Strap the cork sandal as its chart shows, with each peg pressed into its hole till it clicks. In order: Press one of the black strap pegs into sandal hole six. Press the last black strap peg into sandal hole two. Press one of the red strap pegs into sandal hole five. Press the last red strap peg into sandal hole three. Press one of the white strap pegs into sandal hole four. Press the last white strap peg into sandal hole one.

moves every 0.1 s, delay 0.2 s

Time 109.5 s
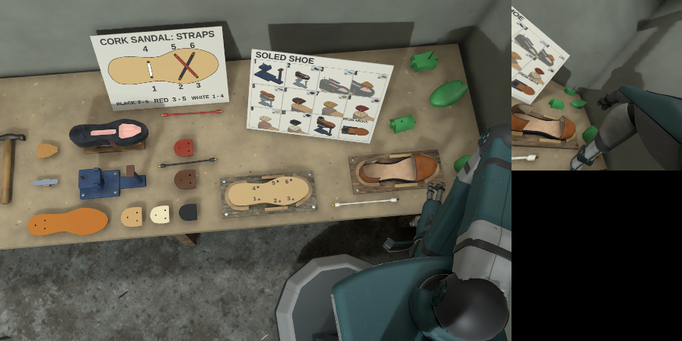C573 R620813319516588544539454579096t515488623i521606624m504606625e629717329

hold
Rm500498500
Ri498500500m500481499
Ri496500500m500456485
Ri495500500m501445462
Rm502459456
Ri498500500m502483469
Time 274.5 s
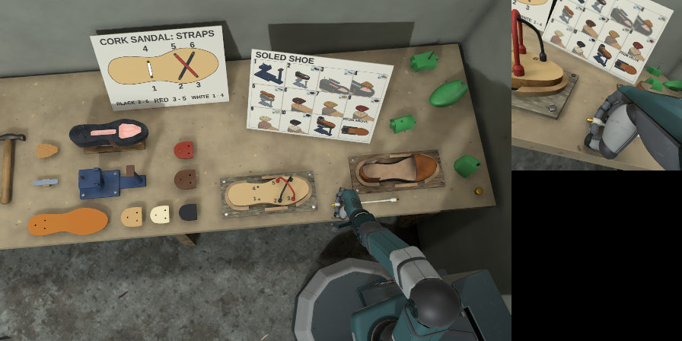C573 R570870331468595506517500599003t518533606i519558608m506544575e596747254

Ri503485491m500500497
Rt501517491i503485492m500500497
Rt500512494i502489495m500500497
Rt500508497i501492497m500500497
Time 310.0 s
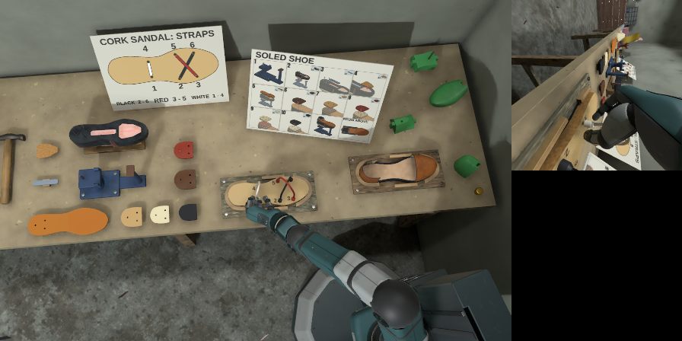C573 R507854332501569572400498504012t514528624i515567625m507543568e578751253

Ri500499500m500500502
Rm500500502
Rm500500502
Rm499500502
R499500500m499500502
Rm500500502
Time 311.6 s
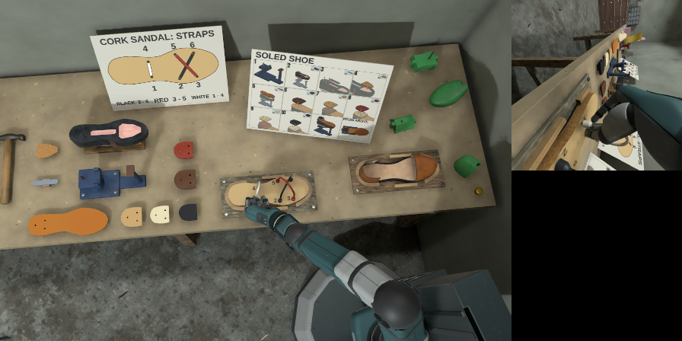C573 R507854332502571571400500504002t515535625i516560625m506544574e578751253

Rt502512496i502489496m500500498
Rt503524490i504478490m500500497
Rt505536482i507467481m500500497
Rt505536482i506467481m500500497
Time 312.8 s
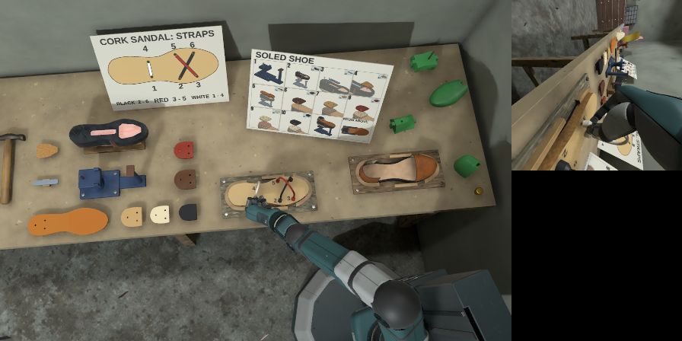C573 R507854332501571571400496506000t514539624i516556625m506544566e578751253

R501508500500503508500m500501498
R501509500500503507500
R501510500500502506500
R501511499500502505500
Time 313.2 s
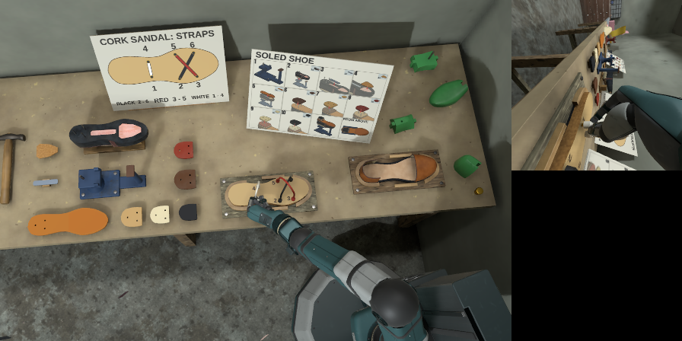C573 R507854332495569572402482511000t511540624i516556625m506545564e577751254

R501512499500502504500
R501513500499502504500
R501513500499501503500
R501514500499501502500
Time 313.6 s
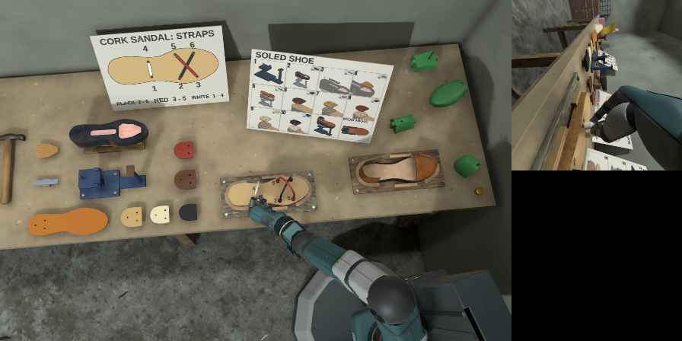C573 R507854332491567573405473513000t507542622i516556625m506545563e576752256

hold
hold
R502513500498500499500
R502514500
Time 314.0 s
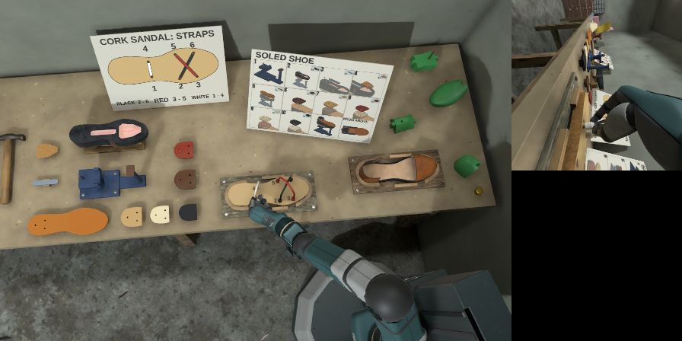C573 R506855332489566574406468514000t506544622i516556625m506545563e575753257

R502515500
R502515500
R502515500498500498500
R502515500
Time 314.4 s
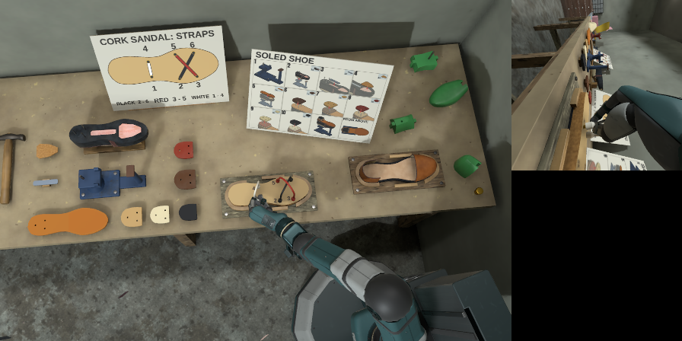C573 R506855332488566574406468514000t505545621i516557625m506545563e574753257

R502515499t514522488
Rt513517491
hold
hold
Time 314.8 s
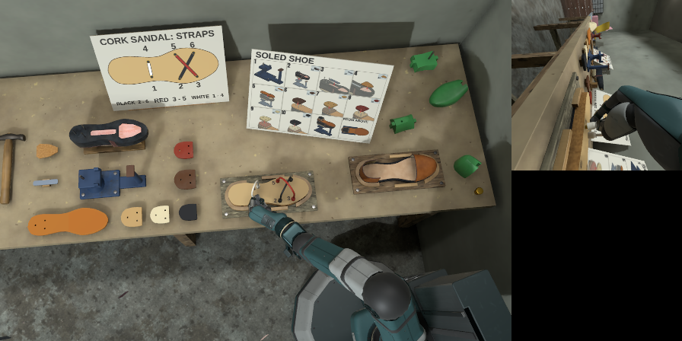C573 R506856332488566574407467514000t505554617i517556625m506546563e574754258

R502506499499500498500t512514494i505470484m500499501
R500502499499500499500t509499501i503484493m500498504
R500501500t508482506i499502499m500498506
R500502499499500498500t507476507i499510500m500498509
R501502499499498494500t508474507i497511500m500499508
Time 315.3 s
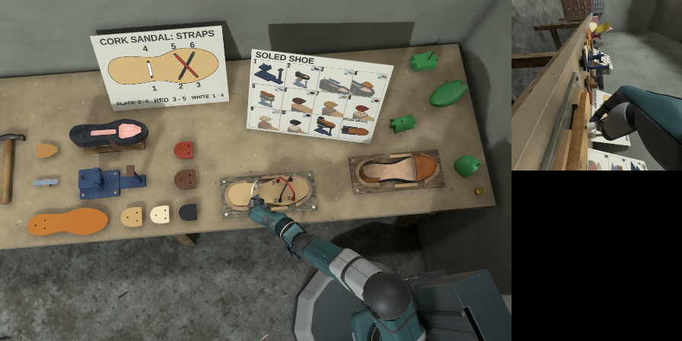C573 R506856332488566574407467514000t505553617i518556625m506545563e574754257

R501503499498497489500t511473507i498508501m500500507
R500500500498496487500t514481503m500500503
R500496499498495487500t505497500i499500500
R500496499498495487500t500505499
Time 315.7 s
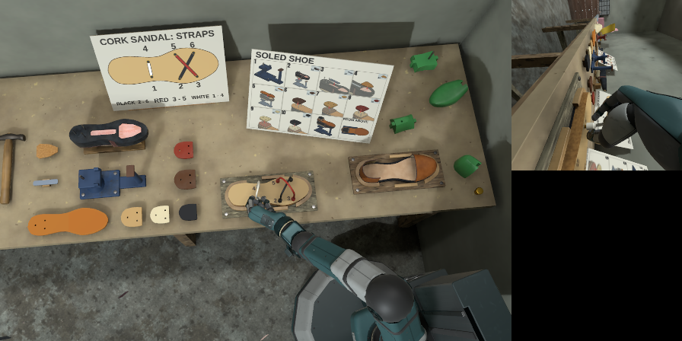C573 R506856332492568573404475512012t512528624i516566625m506543574e575753256

R500497500498496489500t497507499i500499500
R500498500499496491500t498505500
R500498500499497493500
hold
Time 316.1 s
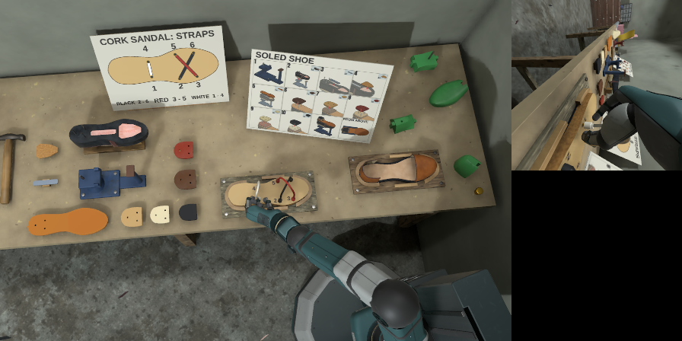C573 R507854332500571571400494506014t516526624i515566625m506543575e577751253

hold
R500500500500500500500
hold
Rt499505500i500495500
R500500499
Rt500505500i501494500
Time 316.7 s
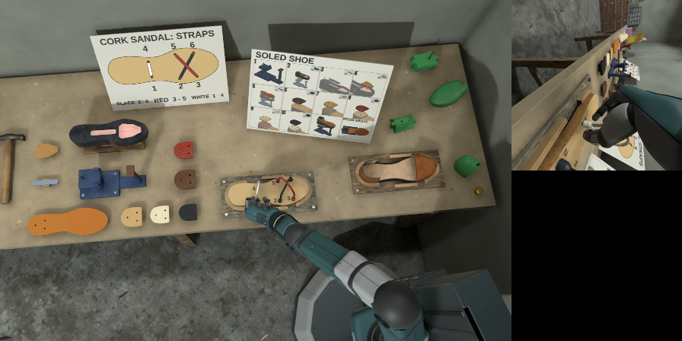C573 R507854332503571570400501503011t516528625i515566625m506543575e578751253

Rt500505500i500494500
Rt500505500i500494500
Rt500505500i501494500
Rt500506498i501493498m500500499
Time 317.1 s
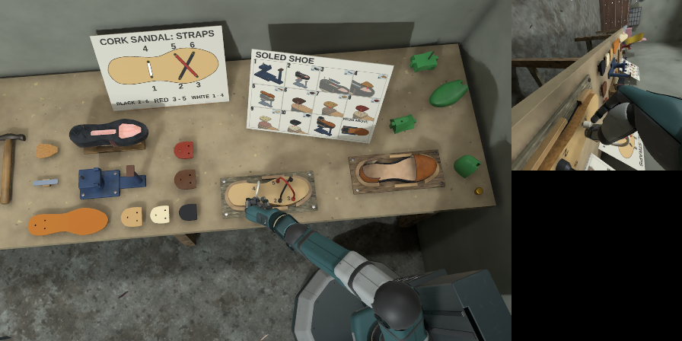C573 R507854331503571570400501503002t515534625i516559626m506543575e578751253

Rt502519492i504480491m500500497
hold
Rt502514495i502484494m500500497
Rt500508498i498490497m500500497
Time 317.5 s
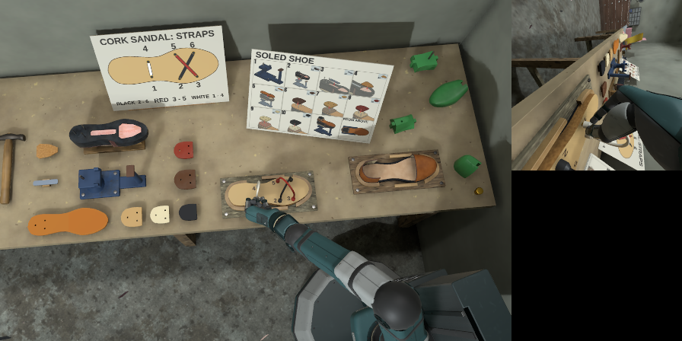C573 R507854331503571570400500503000t515537624i517556626m506543573e578751253

Rt500507498i498492497
Rm500500499
hold
hold
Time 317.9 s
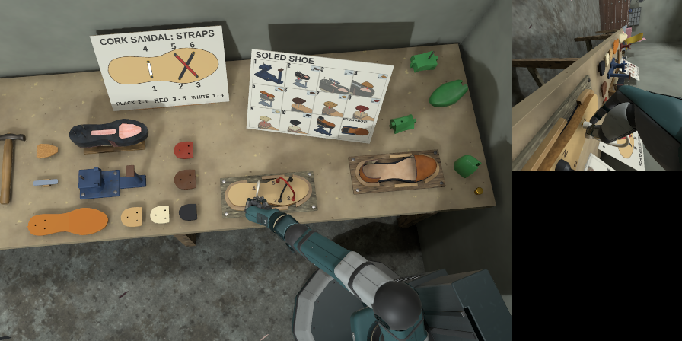C573 R507854331502571570400500503000t514537624i517556626m506543570e578751253

Rt502507498m500500501
Rt502504499i501495499m500500502
Rt501498500i500501500m500500502
Rt501494500i499506499m500500502
Rt501494500i499506499m500500502
Rt501495500i499506499m500500502
Ri500503500m500500502
Rt500499500i500501500
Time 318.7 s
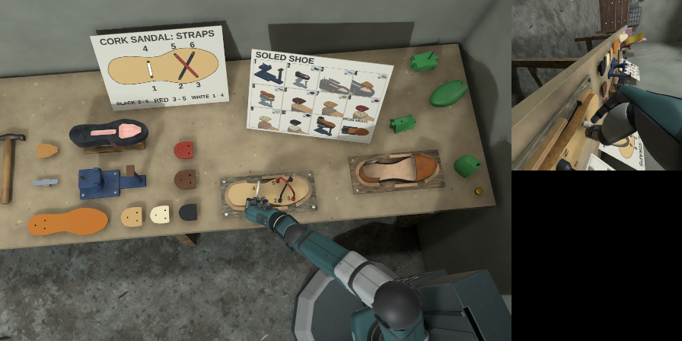C573 R507854331503571570400501503004t515533624i516560625m506543572e578751253

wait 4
R500500501
hold
hold
hold
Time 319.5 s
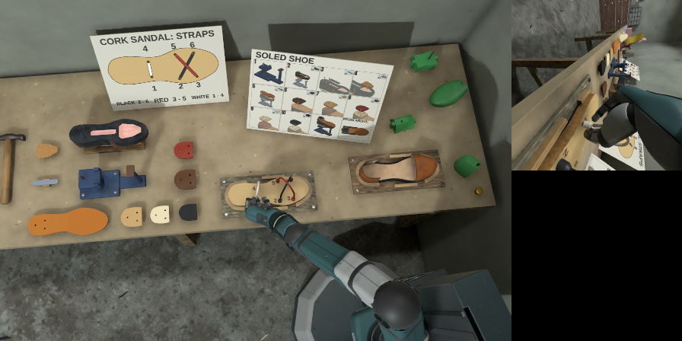C573 R507854331503571570400501503008t515530624i516563625m506543574e578751253

Rt500505500i500497500
hold
hold
Rt500504500i500497500
Rt500504500i500497501
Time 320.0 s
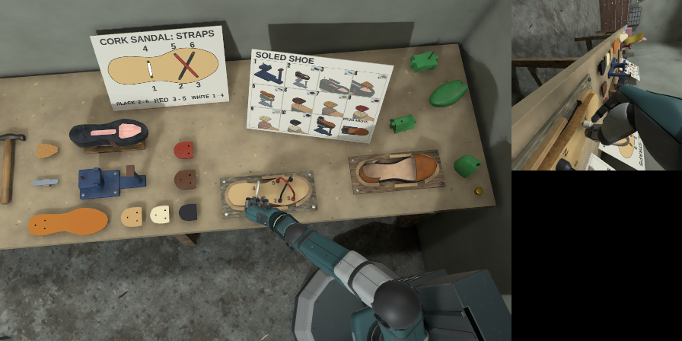C573 R507854332503571570400501503003t515534624i516561625m506543574e578751253

Rt500499500i500497501
Rt500501500i500499500
Rt501514495i502487495m500500498
Rt503527489i505476488m500500497
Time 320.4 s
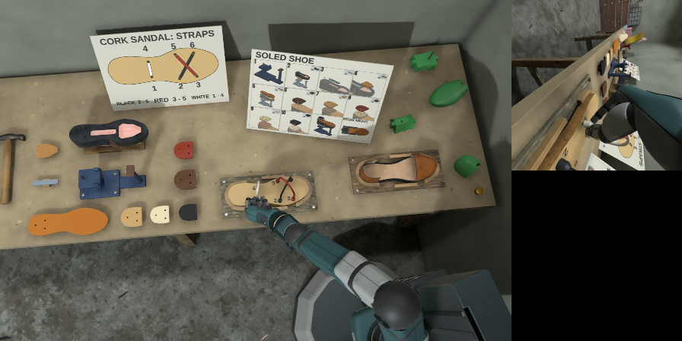C573 R507854332503571570400501503001t515535625i516559626m506543574e578751253

R500500500t505534482i507469482m500500497
Rt504530486i506473486m500500497
Rt503525489i504477489m500500497
Rt502519492i503482492m500500497
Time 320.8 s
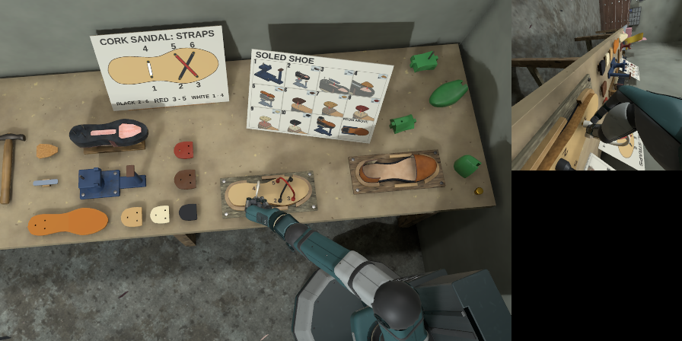C573 R507854332503571570400500503000t515539624i516556625m507544572e578751253

Rt501515495i502486495m500500497
Rt501510497i502491497
Rt501508497i501492497m500500499
Rt501502499i501497499m500500502
Rt500496500i499503500m500501504
Rt500494500i499505500
Rt500494500i499505500m500500502
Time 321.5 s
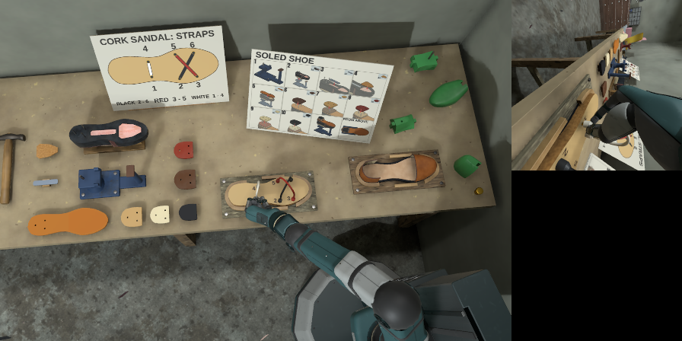C573 R507854332503571570400501503000t515537624i516558625m507544568e578751253

Rm499500502
Ri500501500
Rm500500502
hold
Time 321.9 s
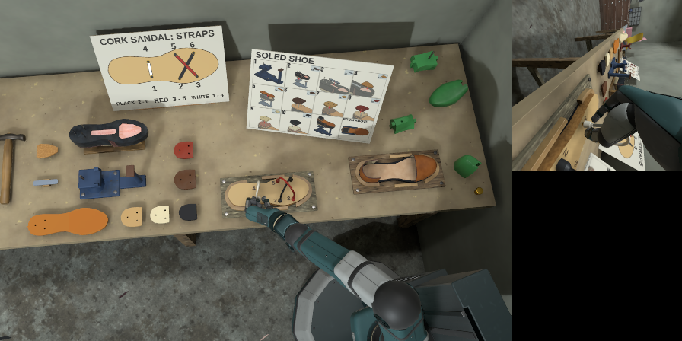C573 R507854332503571570400501503007t515531624i515562625m506544572e578751253

Rm500499501
Rm500499501
R500500501
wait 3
Rt500504500i500496500
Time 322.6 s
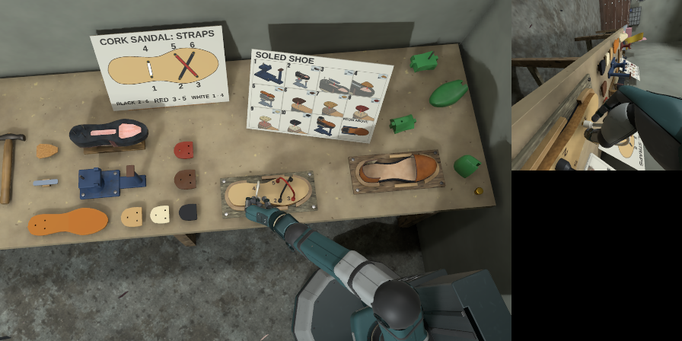C573 R507854332503571570400501503007t515531624i515563625m506543574e578751253

hold
Ri500496500
Rt500503500i500495500
Rt500503500
Rt500503501i500501500
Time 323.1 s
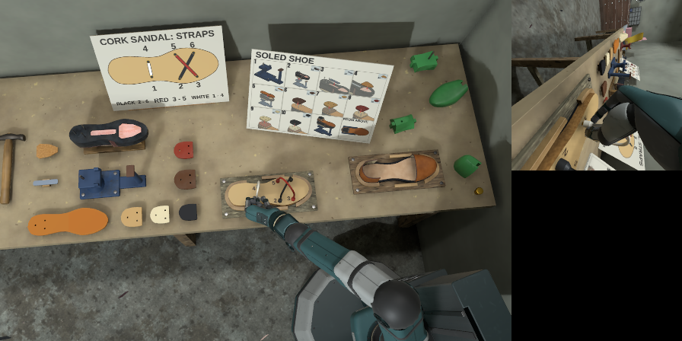C573 R507854332503571570400501503002t515534624i516559626m506543574e578751253

Rt501506498i502492497m500500499
Rt502519492i504479491m500500497
Rt504530485i506468483
Rt504532484i506466481m500500497
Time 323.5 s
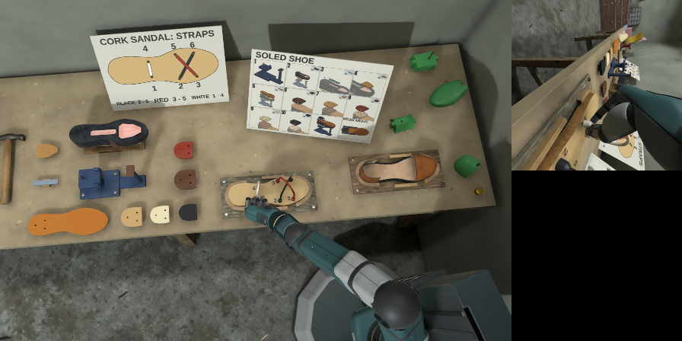C573 R507854332503571570400501503000t515536624i516557625m506543574e578751253

Rt503527487i504470484m500500497
Rt503523490i504475488m500500497
Rt503518493i504479491m500500497
Rt502514495i502483494m500500497
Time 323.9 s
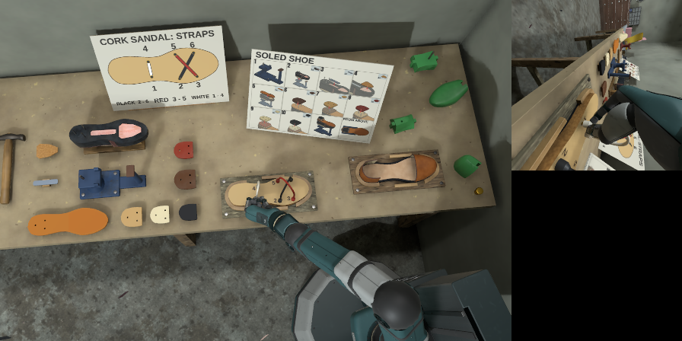C573 R507854332503571570400500503000t515538623i516556625m506544569e578751253

Rt502509497i502488496
R500501501500501502500t501505499i501492498m500500501
R501502503501504507500
R501504503501505510500m500500503
R501506502501505510500t502507498
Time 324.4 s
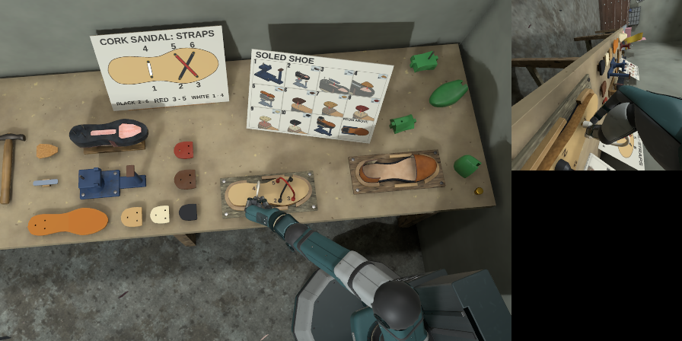C573 R507854332502571570400499504000t514536624i516556626m507544567e578751253

R501507502501504509500
R501509501500503507500m500500501
R501510501500503507500t504508498i502491497
R501510501500502507500t504508498i502489496
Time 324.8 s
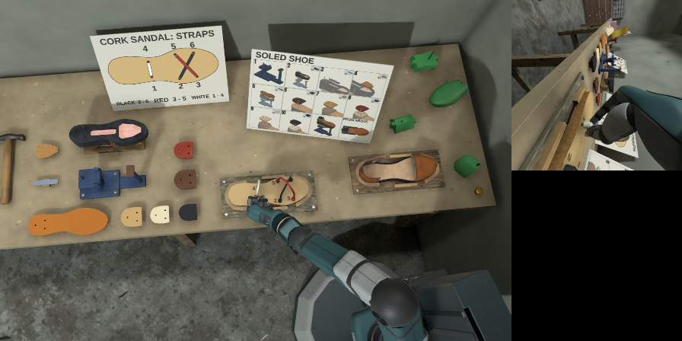C573 R507854332496569572402484510000t512536624i516556626m507544570e577752254

R500511501500502505500t505509498i502488496m500500499
R500512501500502505500t506510497i502486495
R500512501500501504500
R500513501500501503500t507511497i503484494
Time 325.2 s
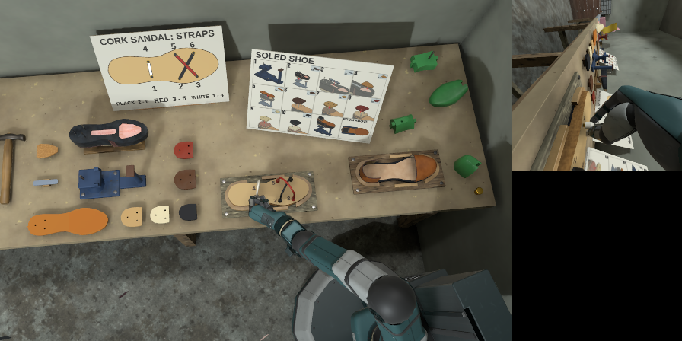C573 R507855332492568573404474513000t509538623i516557626m507544570e575753256

Rt508511497i503482494m500500499
Rt509512497i503481493
Rt509514496i503481493m500500499
Rt508516495i503482493m500500499
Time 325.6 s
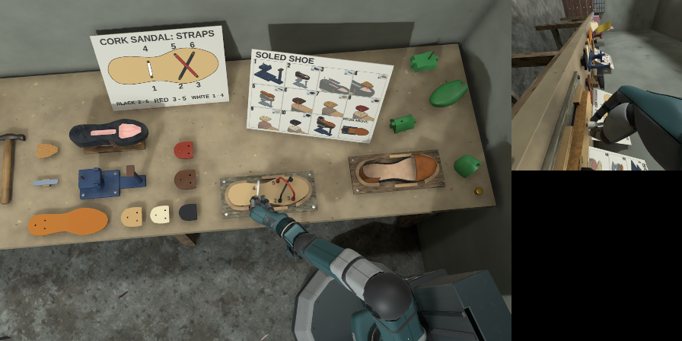C573 R507857332489567574406469515000t508539623i516558626m507544569e574754258

Ri504481492
Rt505508498i502490497
R500501500t500499500i499500500m500500501
R500501499t499497500i496503500
